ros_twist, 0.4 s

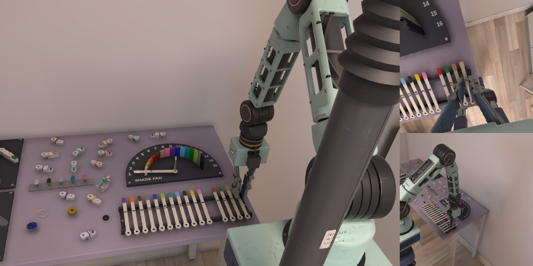R 418 -13 828, 0 0 -100, -1 -100 0, 13. Base. Camera -345 382 1626, 77 -25 -58, -25 -96 9

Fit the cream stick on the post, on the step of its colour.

twist: {linear: {x: -0.032, y: -0.002, z: -0.021}, angular: {x: 0.00, y: 0.00, z: 0.00}}
gripper: {position: 0.013}
cmd_vel: {linear: {x: 0.000, y: 0.000}, angular: {z: 0.000}}
